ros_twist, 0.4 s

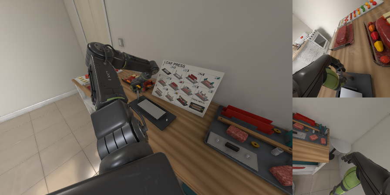R 280 -285 365, 0 0 -100, 100 0 0, 96, tips 15 -12 123, 21 106 124, 4 106 125, -13 107 122, -28 104 102. L 186 674 97, -1 1 -100, 85 -53 -1, 14, tips 15 -30 124, 24 -60 125, 7 -58 125, -10 -40 66, -21 -39 60. Base. Head 71 37. Camera 48 84 499, 26 75 -61, 94 -33 0

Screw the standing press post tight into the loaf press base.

right_twist: {linear: {x: -0.001, y: -0.001, z: 0.000}, angular: {x: 0.00, y: 0.00, z: 0.00}}
right_gripper: {position: 0.096}
right_thumb: {thumb_x: 0.000, thumb_y: 0.000, thumb_z: 0.000}
right_index: {index_x: 0.000, index_y: 0.000, index_z: 0.000}
right_middle: {middle_x: 0.000, middle_y: 0.000, middle_z: 0.000}
right_ring: {ring_x: 0.000, ring_y: 0.000, ring_z: 0.000}
right_little: {little_x: 0.000, little_y: 0.000, little_z: 0.000}
left_twist: {linear: {x: -0.001, y: 0.005, z: 0.002}, angular: {x: -0.02, y: 0.03, z: -1.86}}
left_gripper: {position: 0.000}
left_thumb: {thumb_x: 0.000, thumb_y: -0.013, thumb_z: -0.002}
left_index: {index_x: -0.001, index_y: 0.006, index_z: 0.000}
left_middle: {middle_x: -0.001, middle_y: 0.002, middle_z: 0.000}
left_ring: {ring_x: 0.000, ring_y: 0.000, ring_z: 0.000}
left_little: {little_x: 0.000, little_y: 0.000, little_z: 0.000}
cmd_vel: {linear: {x: 0.000, y: 0.000}, angular: {z: 0.000}}
head: {pan: 0.00, tilt: 0.00}
